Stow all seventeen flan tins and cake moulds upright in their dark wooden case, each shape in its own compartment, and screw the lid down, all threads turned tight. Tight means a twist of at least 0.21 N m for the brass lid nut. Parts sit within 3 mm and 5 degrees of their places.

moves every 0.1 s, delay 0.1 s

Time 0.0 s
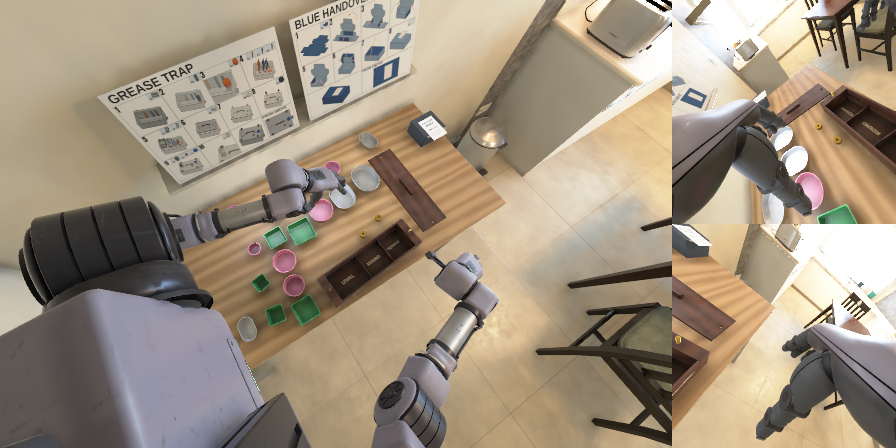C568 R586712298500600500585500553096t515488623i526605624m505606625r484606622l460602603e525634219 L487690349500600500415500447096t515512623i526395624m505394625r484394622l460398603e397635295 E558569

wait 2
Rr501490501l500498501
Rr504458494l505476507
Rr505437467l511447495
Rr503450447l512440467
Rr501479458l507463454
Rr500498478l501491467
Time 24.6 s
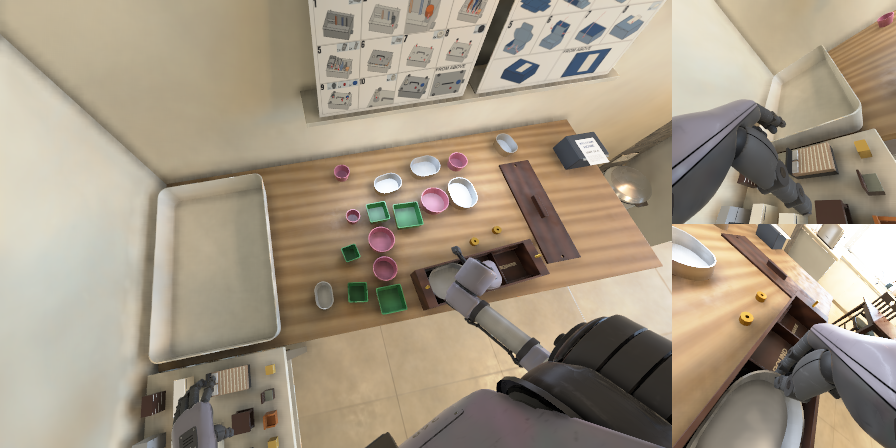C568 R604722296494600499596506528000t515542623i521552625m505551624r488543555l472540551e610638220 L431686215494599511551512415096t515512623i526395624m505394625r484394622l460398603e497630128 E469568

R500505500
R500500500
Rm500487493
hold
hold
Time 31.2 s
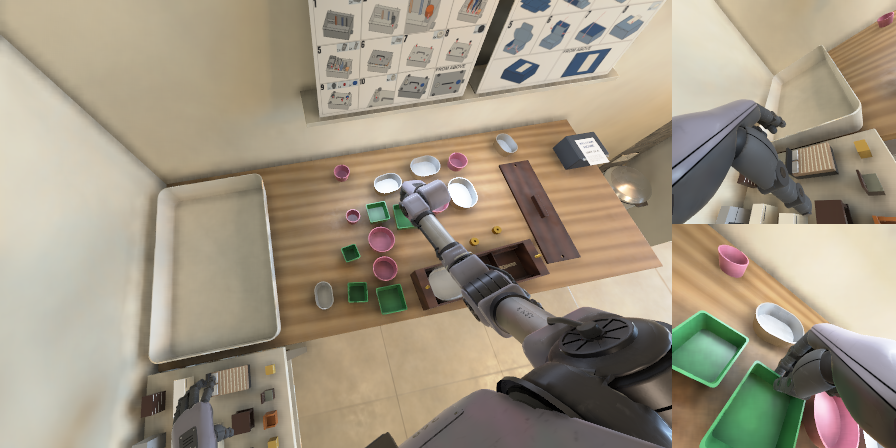C568 R560728362502599488486512598000t514540625i521554626m505554626r489540566l473537559e577649269 L431686215494599511551512415096t515512623i526395624m505394625r484394622l460398603e497630128 E469568

R503476498500494500500t507541475i499481490m500482488r500500497
R511464493500489500500t507539476r500500497l500500497
R518460486499484500500i498479490m500482489r500500497l500500498
R528463478499480500500t506538477r500500497l500500498
R534472473499477501500r500500497l500500498
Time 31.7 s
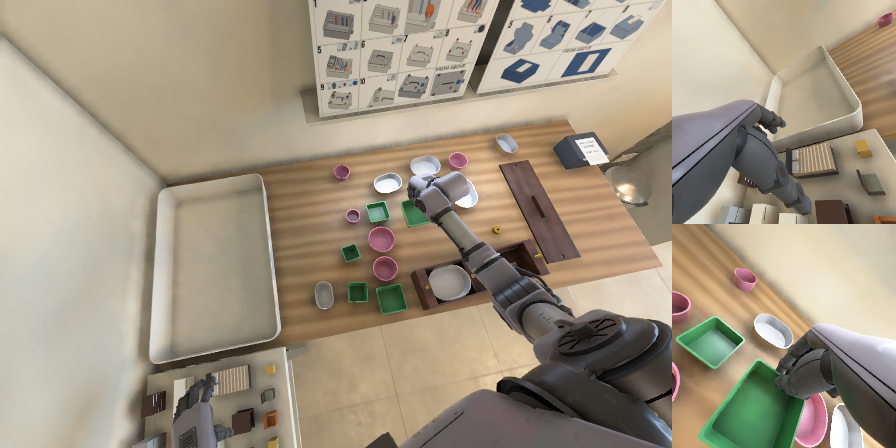C568 R567711357505599489465512593000t514543624i521555625m505553625r489540561l473538555e597644264 L431686215494599511551512415096t515512623i526395624m505394625r484394622l460398603e497630127 E469568

R537482468499474501500
R539489468499472501500t507538477r500501497l500501498
R538495468499471501500
R538498469499470500500
R538500470499469500500r500501499l500501499
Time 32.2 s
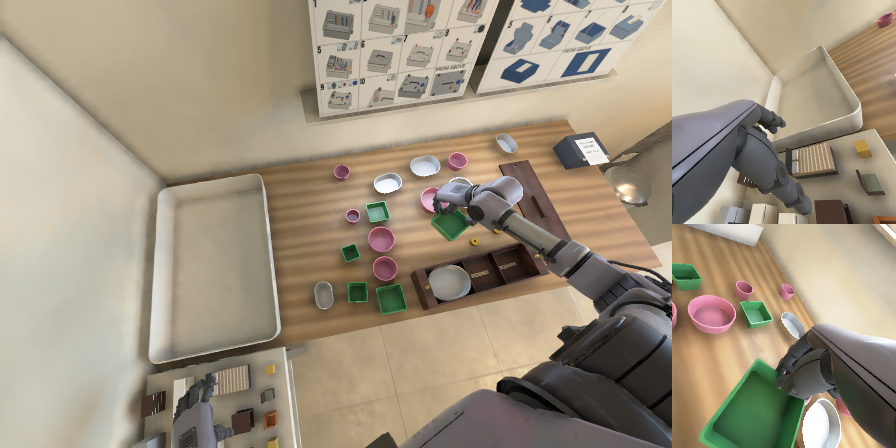C568 R586705341510599493424512564000t514543624i521555625m505554625r488541557l473538552e628618263 L431686215494599511551512415096t515512623i526395624m505394625r484394622l460398603e497629127 E469568

R538500470499469501500
R539499470499469501500
R539499470499470500500r500501499l500501499
R538499470499472500500
R540499468499472500500
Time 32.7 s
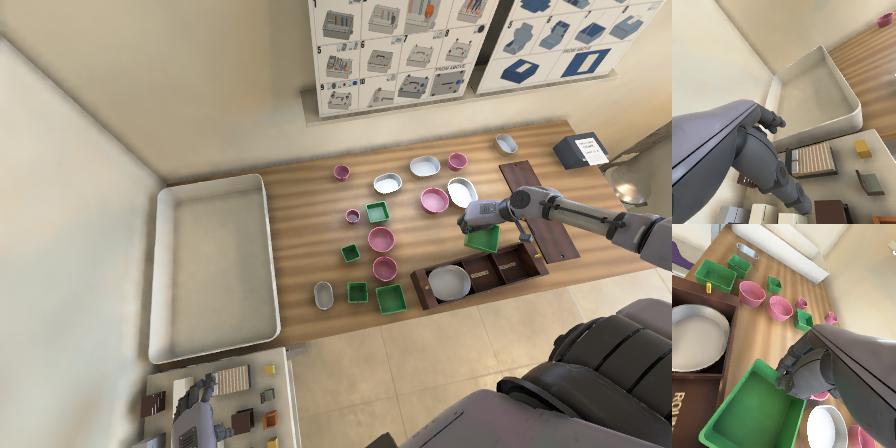C568 R604705326512599498403512520000t514543624i521555625m505554625r488542556l472540551e636597271 L431686215494599511551512415096t515512623i526395624m505394625r484394622l460398603e497630127 E469568

R542499467499474500500
R544500466499476500500
R544501466499479500500
R540502470499483499500
R530504477499488499500
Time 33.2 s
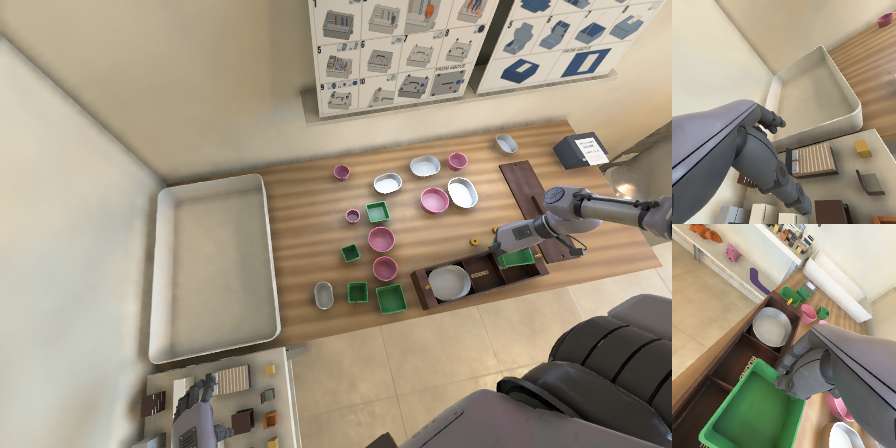C568 R625706309512599503403512478000t514543624i521555625m505554625r488543555l472540551e636586276 L431686215494599511551512415096t515512623i526395624m505394625r484394622l460398603e497630127 E469568

R520505484499492499500
R511504492
R506502497500498500500
hold
R500500500500500499500
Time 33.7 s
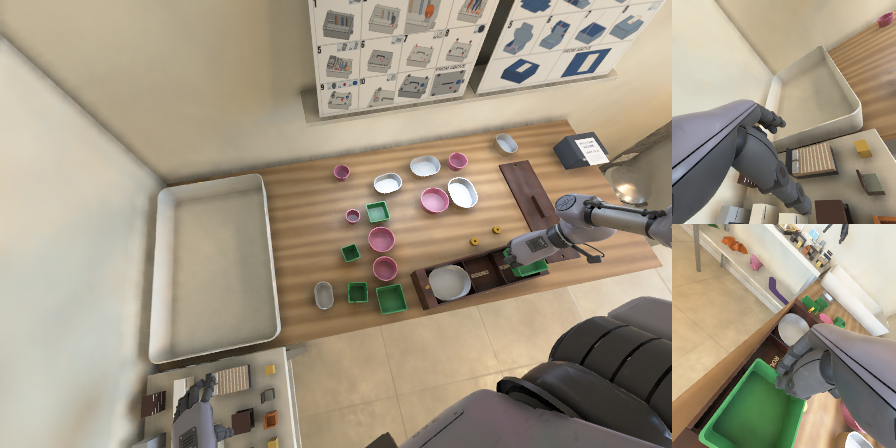C568 R632708303512599503406512467000t514543624i521555625m505554625r488543555l472540551e637588273 L431686215494599511551512415096t515512623i526395624m505394625r484394622l460398603e497630128 E469568

hold
hold
hold
R502506501499500503500
R504514502498500505500
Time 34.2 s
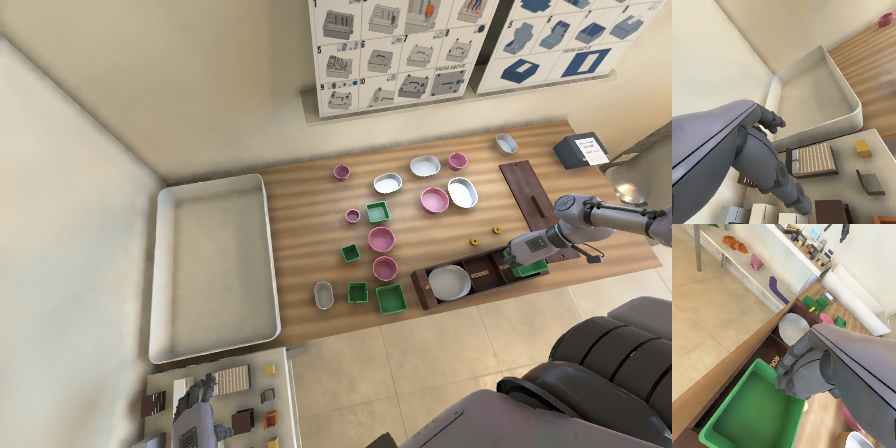C568 R632708303512599503406513467000t514543624i521555625m505554625r488543555l472540551e637587274 L431686215494599511551512415096t515512623i526395624m505394625r484394622l460398603e497630128 E469568

R502521501497501505500
R501523501
R500522501
R500521500
R500518500
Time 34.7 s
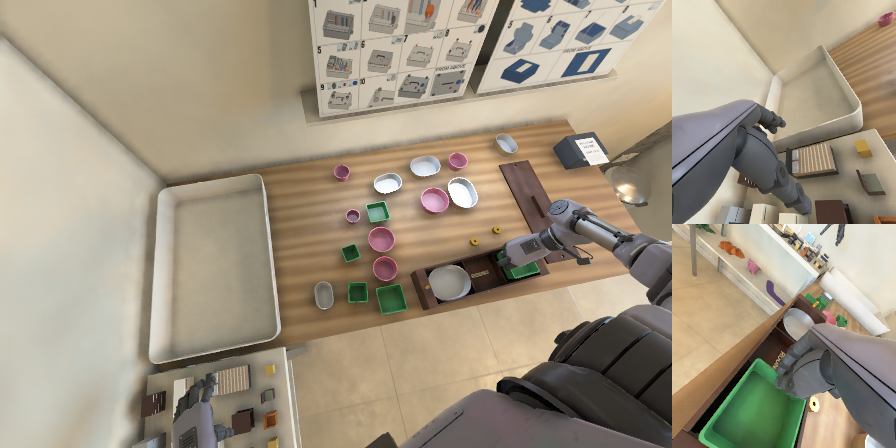C568 R633718303506600500406506468000t514543624i521555625m505554625r488543555l472540551e633608265 L431686215493599511551512415096t515512623i526395624m505394625r484394622l460398603e497630128 E469568

R500513500500500500500
hold
R500502500t508537478i498478489m500483490
hold
hold
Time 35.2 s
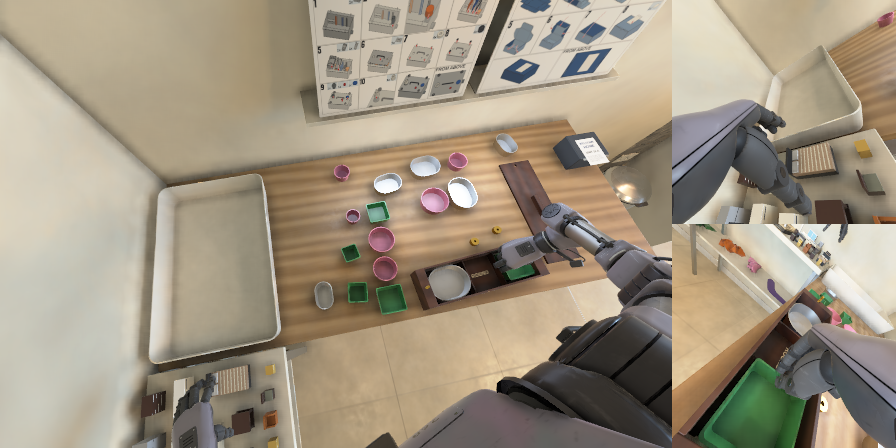C568 R633723303506600500406506468000t515543624i521555625m505554625r488543555l472540551e629616264 L431686215493599511551512415096t515512623i526395624m505394625r484394622l460398603e497630128 E469568

Rt505529485i499483492m500487493
Rt502511496i500494498m500495498
Rt500499500i500501500m500501500
hold
Ri500501500
Rt500500499i500501500m500501500
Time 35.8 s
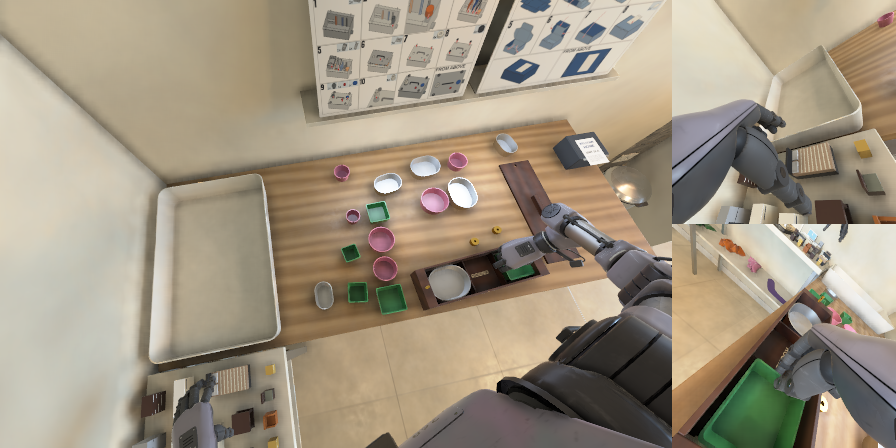C568 R633723303506600500406506468000t515540624i521556625m505555625r488543555l472540551e629616264 L431686215494599511551512415096t515512623i526395624m505394625r484394622l460398603e497630128 E469568

Rt500498500i500503500m500503500
Rt500492500i501507500m500507500r500499503l500499502
Rt500491500i501508500r500498506l501498505
Rt500494500r500497507l501498506
R500498501t500498500i500501500m500501500r500499506l500499505
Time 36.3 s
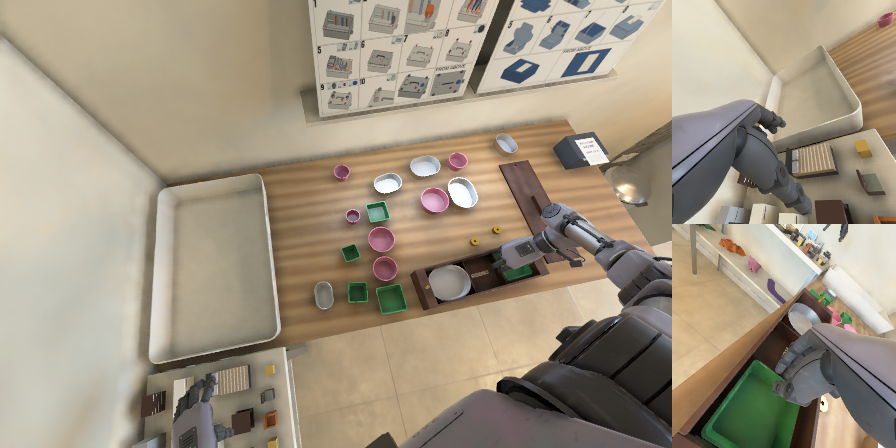C568 R633723303506600500406506468013t515534624i522563625m505561625r488541558l473539553e629616264 L431686215493599511551512415096t515512623i526395624m505394625r484394622l460398603e497630128 E469568

R501487501i500497500m500499500r500500504l500500504
R500475500r500500503
R495469499r500500502
R484469496
R467474492500501500500
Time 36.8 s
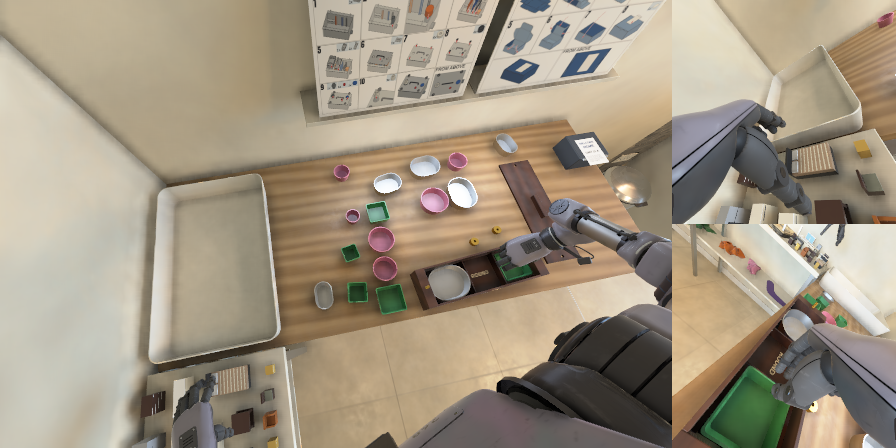C568 R632713303507600500406507468015t515532624i522562625m505561625r489540566l473538559e637597268 L431686215494599511551512415096t515512623i526395624m505394625r484394622l460398603e497630128 E469568

R453480488500502500500
R444488484500502500500
R442493483500502500500
R447497484500502500500
R455499487
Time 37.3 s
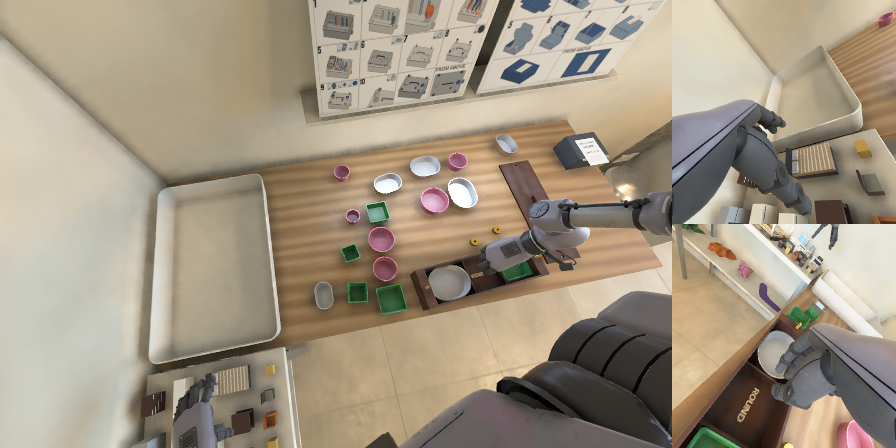C568 R609705297508600501405508470015t515532624i522562625m505561625r489540566l473538559e634579283 L431686215493599511551512415096t515512623i526395624m505394625r484394622l460398603e497630128 E469568

R460500489501502500500
R462500490
R462500490501502501500
R464500491501502500500
R459501490501502500500
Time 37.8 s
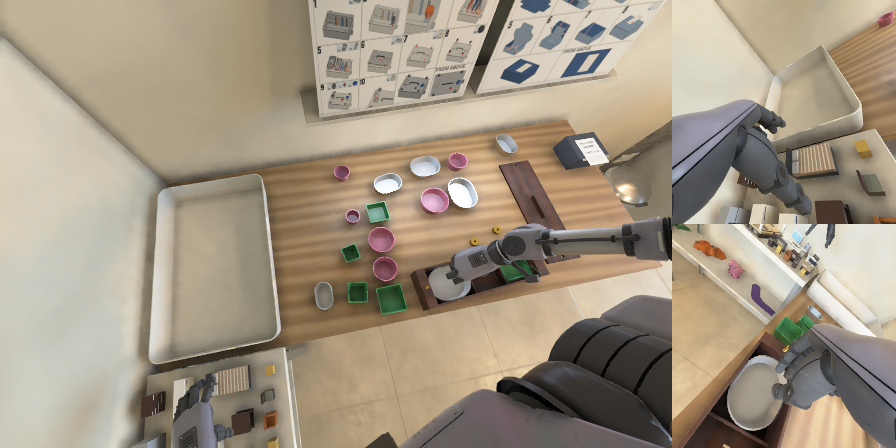C568 R585705290509600501404508473014t515532624i522562625m505561625r489540566l473538559e639590267 L431686215493599511551512415096t515512623i526395624m505394625r484394622l460398603e497630128 E469568

R449501487501503499500
R442501485502503499500
R439501485502503499500
R440503485501503499500
R439506484501502499500
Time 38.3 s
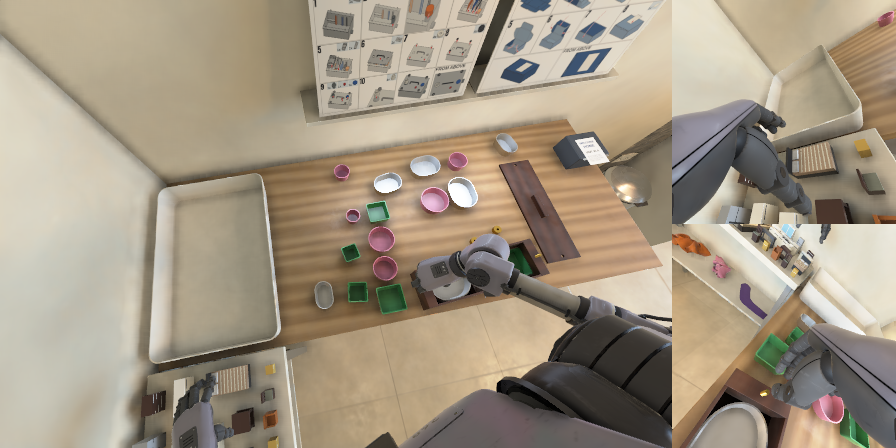C568 R560705284510599502403510478014t515532624i522562625m505561625r489540566l473538559e628623236 L431686215493599510551512415096t515512623i526395624m505394625r484394622l460398603e497630128 E469568

R444511485501502499500
R452518487
R464522489500501499500
R478522493
R492517497
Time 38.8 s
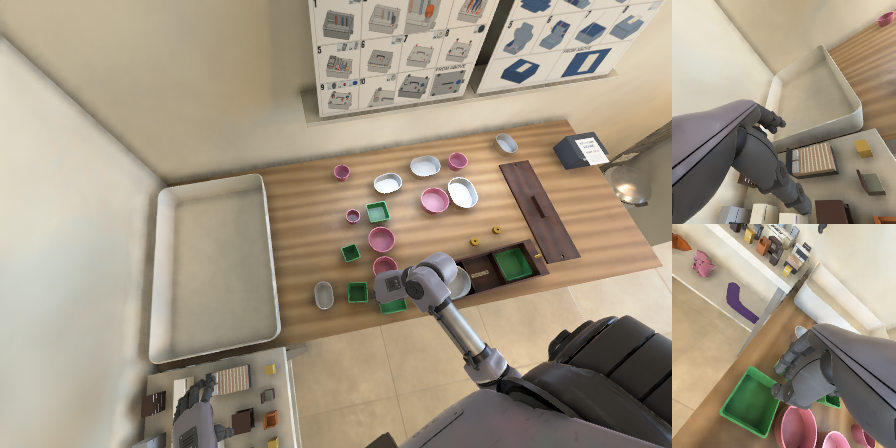C568 R533712277511599502402512481014t515532624i522562625m505561625r489540566l473538559e583649212 L430686215493599510551512415096t515512623i526395624m505394625r484394622l460398603e497630128 E469568

R499510500
R499505500
hold
hold
hold
